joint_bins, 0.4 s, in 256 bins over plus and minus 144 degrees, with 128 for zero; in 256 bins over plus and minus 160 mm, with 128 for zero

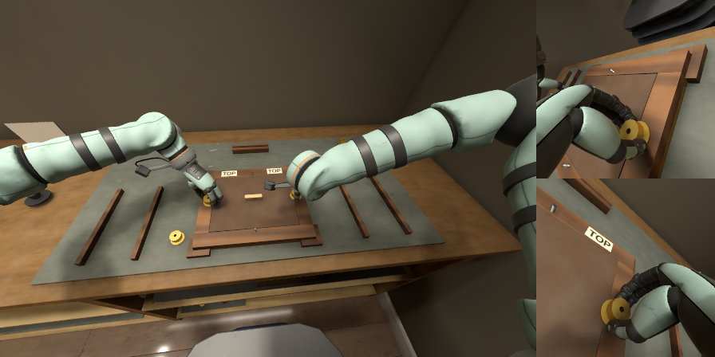R joints 113 55 -106 125 84 -90 147, 487 -129 53, -1 2 -100, 95 -32 -1, 21, tips 10 22 104, 20 56 105, 5 55 105. L joints 87 57 -75 90 151 -85 -54, 485 122 52, 1 0 -100, 52 85 1, 21, tips 14 -22 104, 20 -55 105, 5 -56 105. Torso joints 189. Base. Camera 181 -9 466, 66 -8 -75, -9 -100 2

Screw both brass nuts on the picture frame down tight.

135 119 121 121 144 124 147 19 128 128 128 128 128 128 128 128 128 131 121 127 120 136 110 118 19 127 128 128 128 128 128 128 128 128 128 128 128 128
